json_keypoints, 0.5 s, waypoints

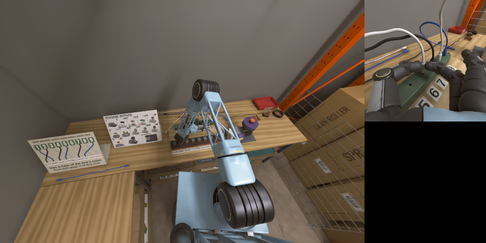R 720 82 88, 78 -59 -18, -60 -80 0, 5, tips 0 -20 159, 30 95 176, 0 8 162, -30 94 177. Base. Head 3 53. Camera 14 207 1004, 60 3 -80, 5 -100 0
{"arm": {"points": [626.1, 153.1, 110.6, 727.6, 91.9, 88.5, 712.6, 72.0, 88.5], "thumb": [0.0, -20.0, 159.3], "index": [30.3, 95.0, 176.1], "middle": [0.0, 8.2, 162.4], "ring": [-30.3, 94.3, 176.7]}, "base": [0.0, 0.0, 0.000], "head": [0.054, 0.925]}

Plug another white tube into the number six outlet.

{"arm": {"points": [620.5, 157.1, 104.4, 720.6, 93.8, 82.4, 708.5, 77.9, 82.4], "thumb": [0.0, -0.9, 147.1], "index": [30.3, 94.0, 176.1], "middle": [0.0, -19.6, 141.4], "ring": [-30.3, 94.2, 176.8]}}
